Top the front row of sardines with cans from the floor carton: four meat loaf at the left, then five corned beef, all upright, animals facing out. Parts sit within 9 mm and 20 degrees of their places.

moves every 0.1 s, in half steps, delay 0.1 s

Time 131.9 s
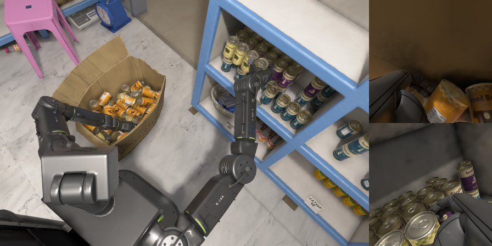C563 R589677409505544590600500495047t513511604i520570605m505570605r492535547l482535542e550675298 L438807387503597526400502504057t513496604i520426605m505425605r492466555l482468550e374704361

Rt502527494i499486498m499487497r500501500 Lt500495500i500505500m500505500
R500500500t500510499i500495500m500495499 Lt500495500i500505500m500505500
Rt500499500i500501500m500501500r500499500 Lt500495500i500499500m500505500
Rt500499500i500501500r500499500 Lt500494500i499503500m500503499
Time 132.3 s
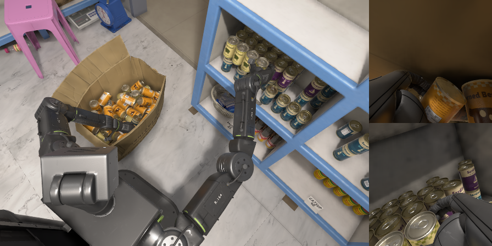C563 R590677409505544590600500494049t513509604i521571605m505571605r492535547l482535542e549675299 L438808387503597526400502504050t513492604i520429605m505430606r492466555l482468550e375705361

Rt500499500i500502500m500502500 Lt501480498i499510499m500509498r500500498l500499498
Rt500499500i500502500m500502500 Lt502468493i499517498m500515496l501500498
Rt500495499i500505500m500506500r500500501l500499501 Lt503466491i499518498m500517496r500500497l501500498
Rt500492500i500506500m500507500r500499503l500499503 Lt503465490i499519497m500518495l501500498
Rt500495500i499504500m500504500r499501504l501498504 Lm499519495r500500498l500500498
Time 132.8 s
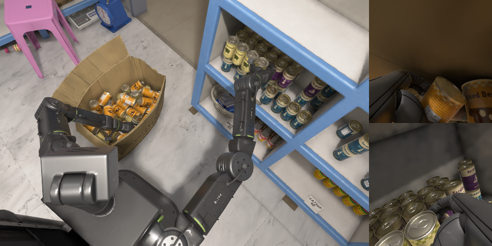C563 R590677409505544590600500494061t513503604i521576605m505577605r492534548l482534543e549675299 L437808387503597526400502504047t513490605i520430605m506430605r492466552l483467547e375705361

Ri499500500m500499500r500499505l501499504 Li498520497r500500498l500500498
Rt500501500m500498500 Lr500500498l500500498
Rr500499503
Rl500500501 Li498519497r499500498l500499498
Rr500500502l500500501
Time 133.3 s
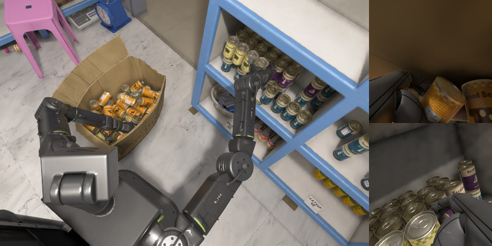C563 R590677409505544590600500494062t513502604i520577605m505576605r492533554l482533548e549675299 L438808387503597526400502504047t513490605i520431605m505431605r492466549l482467544e375705361

R501496497l500500501
Rl500500501 Lm500518495r500499499l500499499
R500496496l500500501 L502496499
R498496482l500500501 L501482497
R496494467e535508466 L500464496
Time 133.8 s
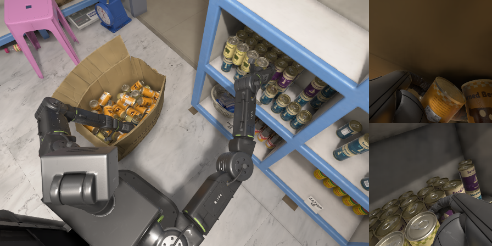C563 R590677409505544590600500494062t513502604i520577605m505576605r492533555l482533549e550675298 L438808387503597526400502504047t513490605i520430605m505431605r492465548l482465543e374705361

R483492444e554518444 L498442494r500499499
R467492426500498500500t500498500i500502500m500503500e563522428 L500420493
R440494410500490500500t500495500i500505500m500505500e568530414 L498380494
R416492399503480501500m500505500e568526402 L500344496
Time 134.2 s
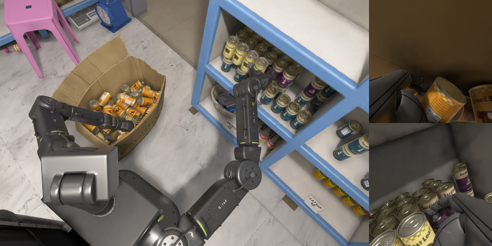C563 R586676400505544590600500494064t513501604i520578605m505578605r492533555l482533549e560679287 L437798386503597526400502504047t513490605i520430605m505431605r492465547l482465543e368697360

R408488393506462501500 L500330496
R411484391507444503500 L501336494
R425480398508428505500 L503340493
R438476404509422503500 L502336496
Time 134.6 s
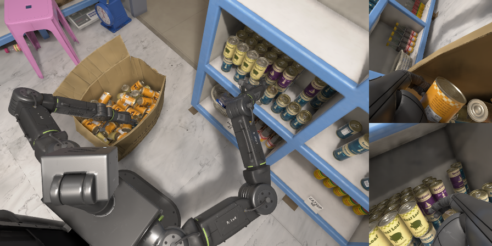C563 R571674383485541590599500516072t513497604i520581605m505582605r492533555l482533549e570683267 L437771386503596526400502504047t513490605i520430605m505431605r492465547l482465543e358681355

R453476412510424505500e532492380 L502334496
R463476419510432505500e523482395 L501338497
R477480446509454503500 L501354497
R489488472 L499374498
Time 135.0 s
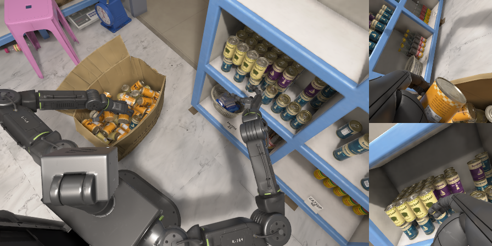C563 R562670368449536578584501555072t513497604i520581605m505582605r492533555l482533549e575681250 L437743386503596526400502504047t513490605i520430605m505431605r492465547l482465543e350675346

R496494491 L500416500
L500456500
hold
hold
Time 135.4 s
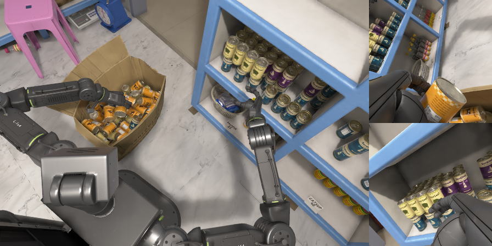C563 R561669366444534575580500560072t513497604i520581605m505582605r492533555l482533549e575681248 L437730386503597526400502504047t513490605i520430605m505431605r492465547l482465543e349674344

R501498497 Lt501465490i499519497r500499500
hold
R488502496497496507500 L513484494502506496500
R465508494496492519500 L536458486506520491500
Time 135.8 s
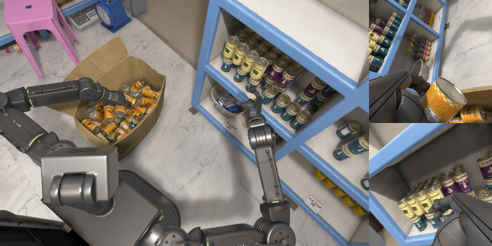C563 R561669366444534575580500560072t513497604i520581605m505582605r492533555l482533549e575681248 L437730386503597526400502504047t512490605i520431605m505431605r492464547l482465543e349674344

R442516492494486532500 L560432478512534485500
R428520487494482542500 L574416471516544480500
R417520485492480548500 L584406465518550476500
R408518483490478551500 L591396461520556475500
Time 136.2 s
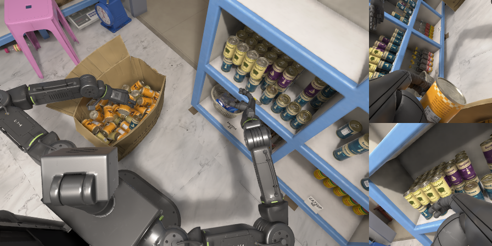C563 R551672364432525570574516566072t513497604i520581605m505582605r492533555l482533549e575684248 L448719382517594530403509524047t511490605i520431605m505430605r492464547l482465543e351674348

R403518482491476556500 L595386456520560473500t504465490m499518496
R399518479490474559500 L597380452522564472500
R398516478491474560500e496522505 L597378447521564470500e563486562
R399512477491474560500e492532510 L591380446522564472500
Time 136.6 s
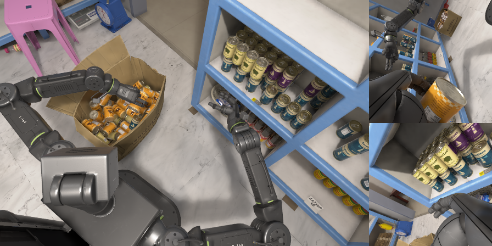C563 R534674361419504559555541573072t513497604i520581605m505582605r492533555l482533549e574688249 L464700375541586531420518557047t512490605i520431605m505431605r492464547l482465543e360673358

R405510478490476559500 L584386449520560473500
R414506477491476553500 L575396450519556474500
R422504479492478548500 L566406455517552475500
R430502480492480543500 L558414458515548479500
